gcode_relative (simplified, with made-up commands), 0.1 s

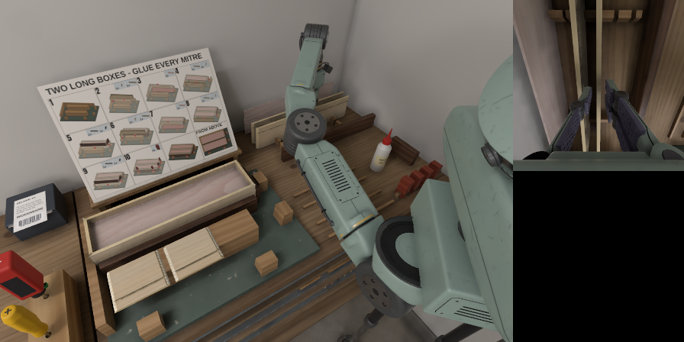R 482 -609 111, 0 0 -100, -71 71 0, 22. Base. Camera 414 300 693, 19 -67 -71, -96 -27 -1

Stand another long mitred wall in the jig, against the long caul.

G91 G1 X0.1 Y0.0 Z-4.0
